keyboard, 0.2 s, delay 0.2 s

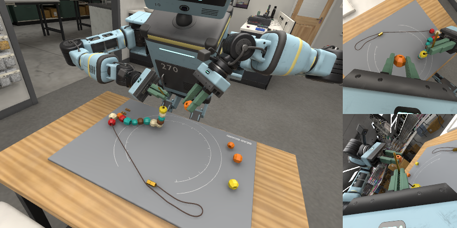R 10 301 552, 75 -1 -66, -50 64 -59, 4. L 87 286 482, -52 83 -18, -31 2 95, 29. Base. Camera 475, 6 56 83, 99 -11 0

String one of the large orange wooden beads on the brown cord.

R> d2 r2 s2 x4 L> a37 r23 w11 i2 q6 j9 x28
